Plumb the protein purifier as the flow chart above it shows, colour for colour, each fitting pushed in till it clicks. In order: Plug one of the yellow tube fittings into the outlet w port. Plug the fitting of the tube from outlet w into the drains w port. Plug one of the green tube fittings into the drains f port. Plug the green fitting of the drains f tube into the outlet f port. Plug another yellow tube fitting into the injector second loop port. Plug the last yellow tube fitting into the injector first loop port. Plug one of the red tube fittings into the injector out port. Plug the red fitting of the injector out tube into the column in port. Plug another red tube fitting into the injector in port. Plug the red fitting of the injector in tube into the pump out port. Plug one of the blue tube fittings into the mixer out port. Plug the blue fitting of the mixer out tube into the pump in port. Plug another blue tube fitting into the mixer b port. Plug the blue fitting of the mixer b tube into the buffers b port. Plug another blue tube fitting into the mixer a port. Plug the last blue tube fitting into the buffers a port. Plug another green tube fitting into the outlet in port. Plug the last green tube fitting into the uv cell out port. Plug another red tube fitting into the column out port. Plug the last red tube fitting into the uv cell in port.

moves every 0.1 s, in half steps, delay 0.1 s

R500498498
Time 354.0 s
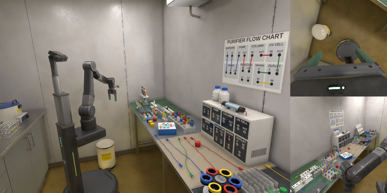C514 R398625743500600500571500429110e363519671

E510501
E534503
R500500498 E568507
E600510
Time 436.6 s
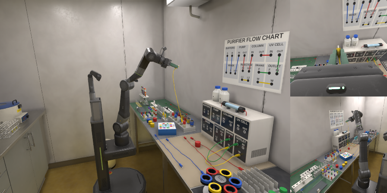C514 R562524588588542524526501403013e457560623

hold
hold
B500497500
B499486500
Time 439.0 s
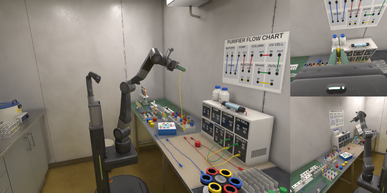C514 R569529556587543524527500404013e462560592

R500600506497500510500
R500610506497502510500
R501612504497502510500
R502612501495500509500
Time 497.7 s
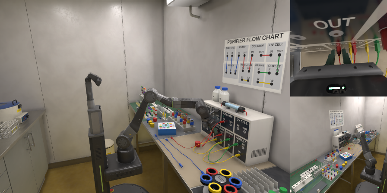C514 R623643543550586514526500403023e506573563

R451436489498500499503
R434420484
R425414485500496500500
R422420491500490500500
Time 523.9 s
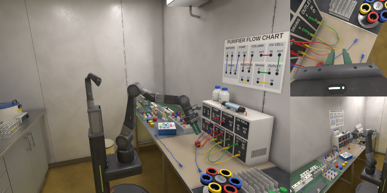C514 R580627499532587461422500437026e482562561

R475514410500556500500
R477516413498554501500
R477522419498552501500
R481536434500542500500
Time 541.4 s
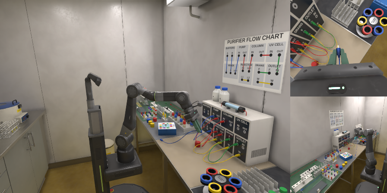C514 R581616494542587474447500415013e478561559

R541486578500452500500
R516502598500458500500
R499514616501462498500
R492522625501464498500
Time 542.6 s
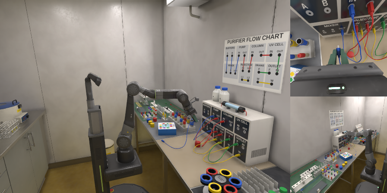C514 R595631563548587511524499403013e478560571

R550584529
R549576518
R540554511
R531532509
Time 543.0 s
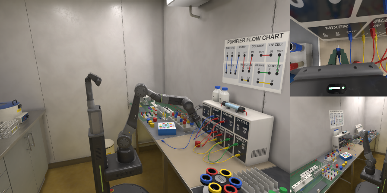C514 R605647568547587512526500403013e489564573

R517514505501500498500
R508506502
hold
hold
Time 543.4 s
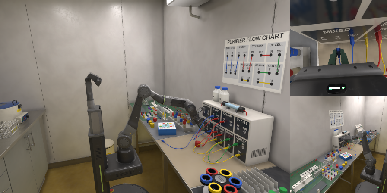C514 R609650569548587513526500403013e494566573

hold
hold
hold
R496498499
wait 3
R508496500
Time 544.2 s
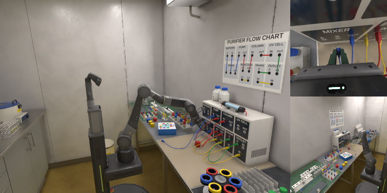C514 R608650569548587513526500403013e494566573

R518496503502500501500
R521500506
R519500505
R517498505
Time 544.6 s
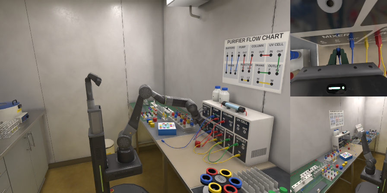C514 R612650569547587513526501403013e498568573

R515496504
R513498504
R512498503
R515498504499502496500
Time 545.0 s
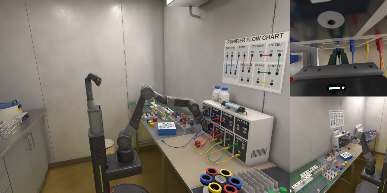C514 R615650570546588513526501404013e501569574

R517500505
R521500506502500494500
R526500505
R528500506
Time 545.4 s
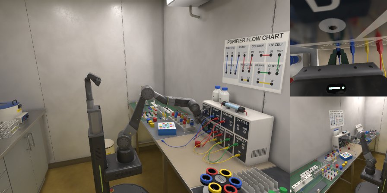C514 R616650571547587513526500403013e501570574

R528500506500502492500
hold
hold
R513500504
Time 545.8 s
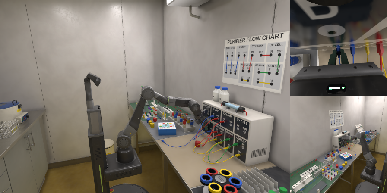C514 R616650571547588513526501403013e502570574

R500500500500500492510
R498500499
R498498499501500496500
hold
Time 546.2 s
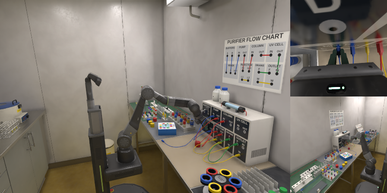C514 R616650571548587513526500403013e501569574

hold
hold
hold
hold
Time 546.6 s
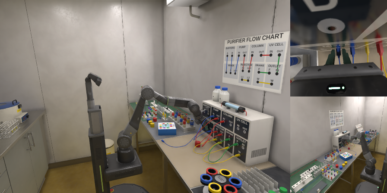C514 R617650571549586513526500403023e500569574

hold
hold
R492490500
R482476497
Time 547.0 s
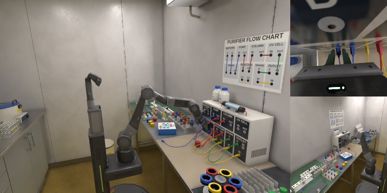C514 R616649570549586513526500403023e500569574

R467456491
R452438487500500500503
R436422484
R426412483
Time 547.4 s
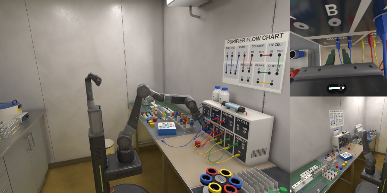C514 R609639568550586514526500403024e492565573

R422414482500496500500
R419426484500488500500
R419450486499476502500
R416472489499466502500
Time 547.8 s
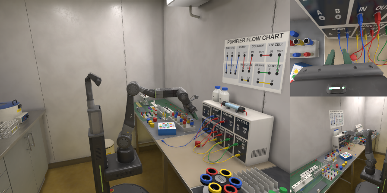C514 R592623564549586516532500405026e475559571

R417494493499454502500
R418506496500446500500
R420516496500442500500
R422516497499442502500
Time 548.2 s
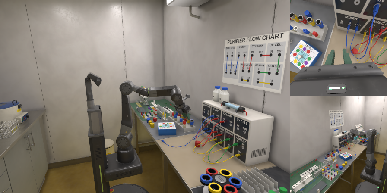C514 R574622563540586532563500422026e463557570

R423518499499442502500
R423516499499440502500
R424518497499440502500
R426518498500442500500
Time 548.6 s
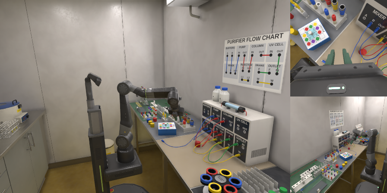C514 R556626562520586547592500461026e459557569

R425518500500442500500
R423516499498442501500
R426518498498442501500
R430526499500446500500
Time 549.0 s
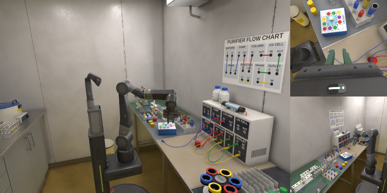C514 R542629561502587550600500497026e458557569

R442540498500456500500
R457554498499468502500
R475572499499480502500
R487582501
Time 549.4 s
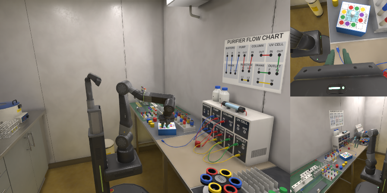C514 R530639561487586549596500527026e458557569

R496576501498498499500
R499560502
R500538500
R500518500500500500500
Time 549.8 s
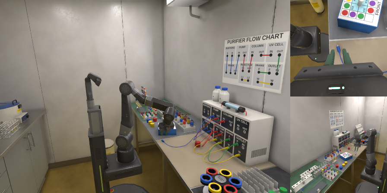C514 R530654561485587548596500529026e464557567

R500506500
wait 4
R499500502
hold
R499500502
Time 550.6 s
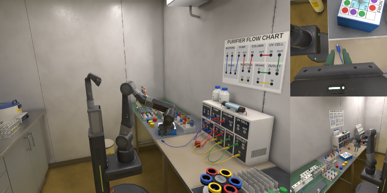C514 R530656561485587548596500529026e465558567

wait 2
R496512507500490500500
R492526514500480500500
R491540516500476500500
R492548512500478500500
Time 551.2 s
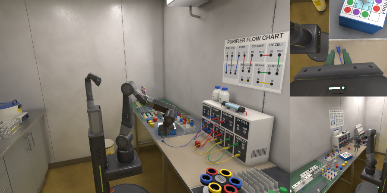C514 R529659562482586547593500536026e467558567

R495546509498486499500
R499538504
R499522502
R500512500
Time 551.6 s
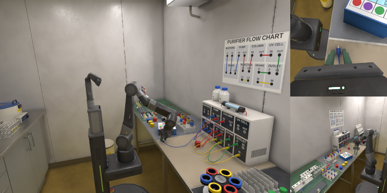C514 R528668564477587544589500546026e474559566

hold
hold
R498500501500500500474
hold
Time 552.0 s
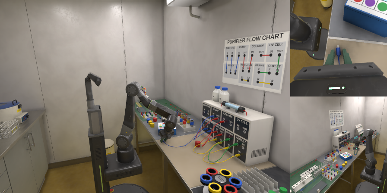C514 R528670564477587544589500546026e475559566

hold
hold
hold
hold
R500486500
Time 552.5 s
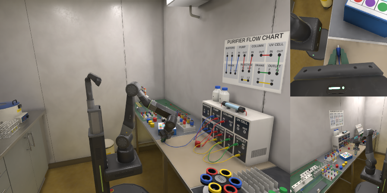C514 R528670564477587544589500546013e475559566

R500468500
R498444501
R498424501
R500406500
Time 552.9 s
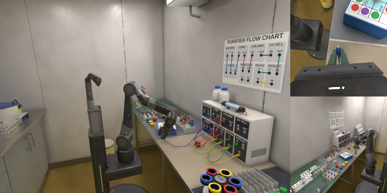C514 R528659564477587544589500545013e468558568

R502400501
R506404502502506501500
R516412500502512501500
R535430501502524501500
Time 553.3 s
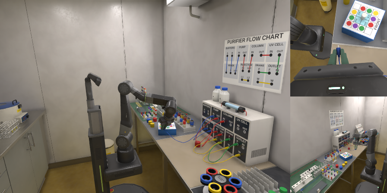C514 R529640564479587545590500543013e461557569

R554448500500536500500
R568462500500548500500
R577470501500554500500
R580474504502556499500
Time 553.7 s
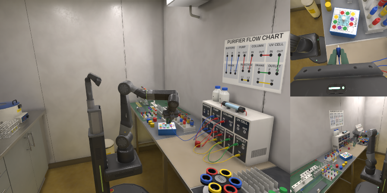C514 R544629564495587549600500510013e462557568

R582474504501558498500
R582474502500558500500
R581474502500558500500
R581474502501558498500
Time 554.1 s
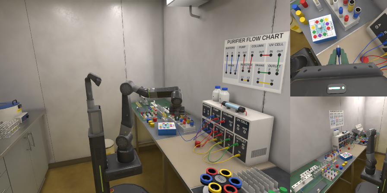C514 R562623565516587548595501468013e465558568

R581474502501558498500
R582476502501558498500
R582476504500558500500
R580474504500558500500
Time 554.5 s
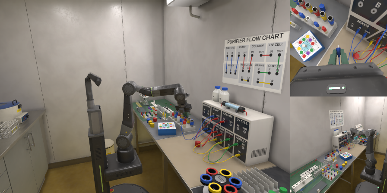C514 R577619565532586539576500435013e468558569

R581474502500556500500
R580478504501554498500
R576486504499550498500
R569496507499540498500
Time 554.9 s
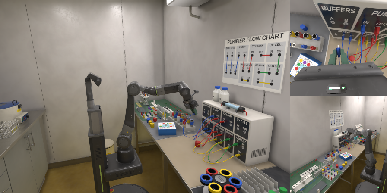C514 R597614566546587520540500408013e478560571

R560508506501528498500
R546516507500516500500
R529516506
R515508504500502500500
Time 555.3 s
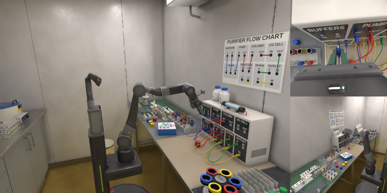C514 R607616568548587513527500404013e486563572

R506504502
R499500502501500498500
hold
hold
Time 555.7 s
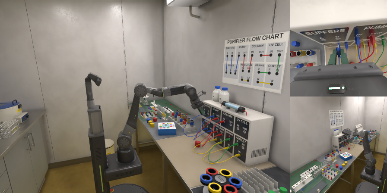C514 R609617568549586513526500404013e488563573

R498498499
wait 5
R496498501
hold
hold
R498498499
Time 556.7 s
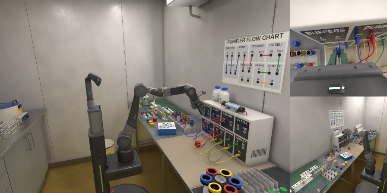C514 R609617568549586513527500404013e488563573

hold
R502498501499500502500
R510498501
R518500503499500502500
R519500505
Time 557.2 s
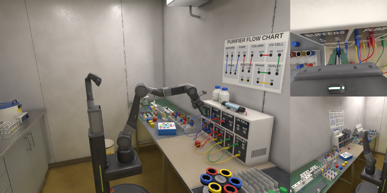C514 R610617568548587513527500404013e489564573

R519498505
R515498504
R513498504
R511498505
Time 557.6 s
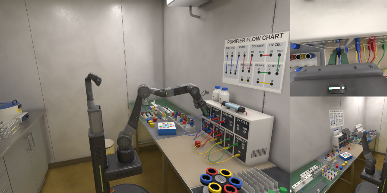C514 R614617569547587513527500404013e494566573

R513500504
R517500505501500496500
R521500506
R525500507502502494500
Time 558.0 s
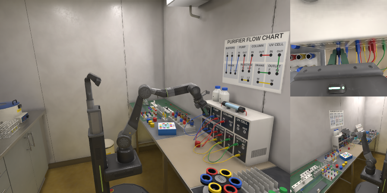C514 R615617569546588513527501404013e496567573

R529502508500502492500
R533502507501500490500
R535502508
hold
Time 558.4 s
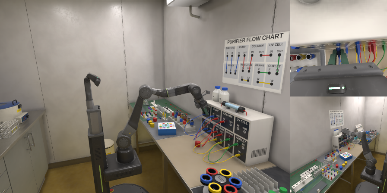C514 R616617570546588513527500404013e498568574

hold
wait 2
R513502504
R502502501501500490510
R498500499
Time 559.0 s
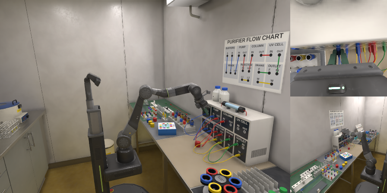C514 R616617570547587513527500404013e498568574

R498500499501500496500
hold
hold
hold
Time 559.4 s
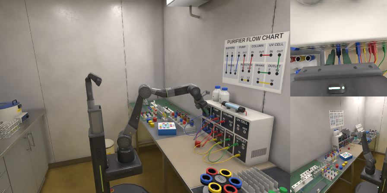C514 R617618570549586514527500404023e496566573

hold
hold
hold
R496498501
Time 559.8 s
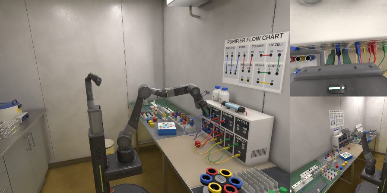C514 R616618570549586514527500404023e495566573

hold
hold
hold
R490488499
R482476499
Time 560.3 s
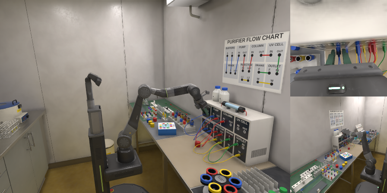C514 R616617570549586514527500404023e494566573

R466462503500498500500
R453456514500494500503
R441460540501488498500
R436470565501480498500
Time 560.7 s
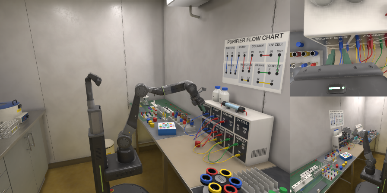C514 R608610571549586515529500404023e489564573

R435482590498474499500
R437494605498470499500
R438498611501468498500
R437498613501466498500
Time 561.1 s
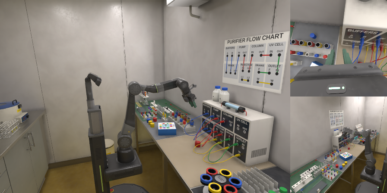C514 R595607591546585524548499412026e476560575

R437498613501468498500
R439500614501468498500
R439498614501468498500
R439498614501466498500
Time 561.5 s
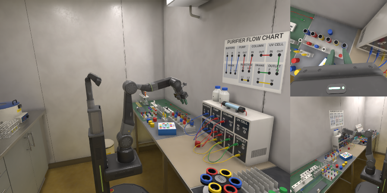C514 R582607616541585534567498426026e467558577

R437498613502466499500
R438500611502468499500
R440500612502468499500
R439500614501468498500
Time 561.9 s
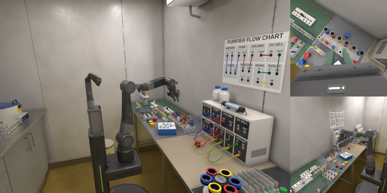C514 R567607643531584545585497447026e463558580

R439500614501468498500
R439500614502466499500
R442498612502466499500
R442498612502468499500
